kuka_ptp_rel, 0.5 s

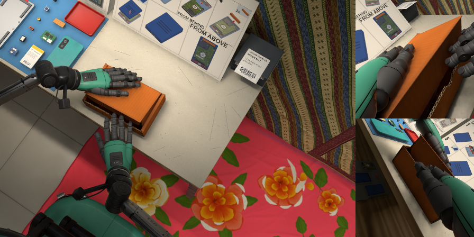R joints 66 42 -97 121 13 -48 64, 404 24 50, 18 15 -97, 74 63 24, 29, tips 55 104 74, 26 144 97, 4 153 102, -16 144 97, -40 123 85. L joints 34 41 -39 89 77 -49 -12, 530 131 39, -7 -35 -93, -82 56 -15, 30, tips 53 -104 74, 27 -145 96, 4 -154 100, -18 -145 97, -40 -122 86. Torso joints 299. Base. Camera 312 -240 1237, 22 13 -97, 54 -84 1

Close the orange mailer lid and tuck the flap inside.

R: PTP_REL {A1 -2.44, A2 3.82, A3 -0.54, A4 5.55, A5 -3.61, A6 -1.47, A7 0.70}
R: GRIP(29.0)
R: SET_ring({ring_x -1.0, ring_y -0.4, ring_z 0.9})
L: PTP_REL {A1 -6.12, A2 0.81, A3 0.99, A4 2.88, A5 -3.60, A6 11.92, A7 -6.40}
L: GRIP(26.8)
L: SET_thumb({thumb_x 1.0, thumb_y -0.1, thumb_z -0.1})
L: SET_index({index_x 0.5, index_y 0.9, index_z 0.6})
L: SET_little({little_x 0.0, little_y 0.2, little_z -1.1})
